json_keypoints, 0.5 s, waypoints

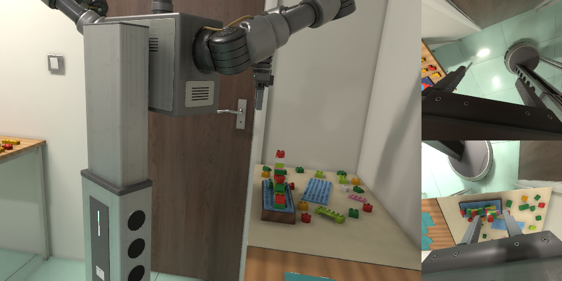R 379 -160 346, 0 0 -100, 77 64 0, 47. L 138 545 426, 0 0 -100, 0 -100 0, 110. Base. Camera -618 -798 496, 74 63 -24, 66 -75 6
{"right": {"points": [379.2, -160.4, 466.2, 353.5, -181.9, 346.2, 404.6, -139.0, 346.1]}, "left": {"points": [138.3, 544.6, 545.7, 138.4, 479.6, 425.7, 138.5, 609.6, 425.7]}, "base": [0.0, 0.0, 0.000]}

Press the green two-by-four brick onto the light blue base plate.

{"right": {"points": [380.2, -159.3, 466.3, 354.3, -180.9, 346.4, 405.5, -137.9, 346.2]}, "left": {"points": [139.0, 545.1, 545.6, 139.0, 480.0, 425.6, 139.0, 610.0, 425.5]}, "base": [128.3, 7.0, 0.112]}
